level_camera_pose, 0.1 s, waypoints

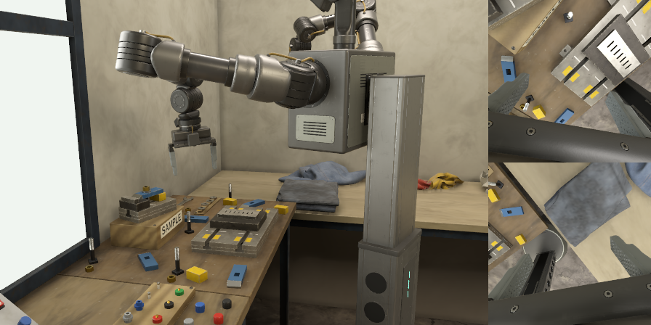R 232 125 1913, 0 100 0, 60 0 80, 110. L -153 296 1336, 7 100 5, 95 -8 29, 110. Base. Camera 542, 0 21 98, 100 1 0
R558531728500600500560500580110 L462574584507600505595492529110 B500500500

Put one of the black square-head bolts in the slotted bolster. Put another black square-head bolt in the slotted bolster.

L459572583500600500597499525110 B500500499
